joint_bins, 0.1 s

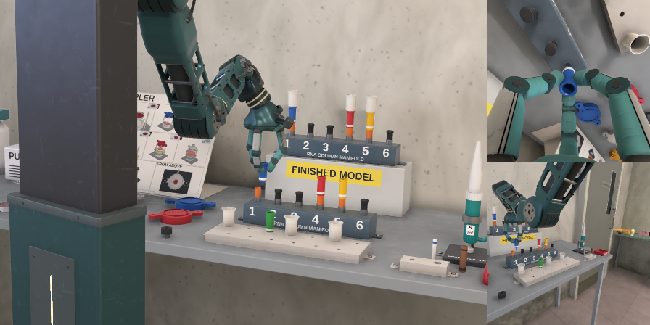R joints -19 32 82 -36 -93 -125, 566 103 144, 0 -1 -100, -71 70 0, 14, tips 0 -16 152, 13 8 152, -12 7 151. Torso joints 787. Base. Camera -1019 -1038 551, 78 59 -20, 61 -79 3

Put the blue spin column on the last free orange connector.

127 129 124 128 129 130 0 128 128 128 128 128 128 128 128 128 128 128 128 128
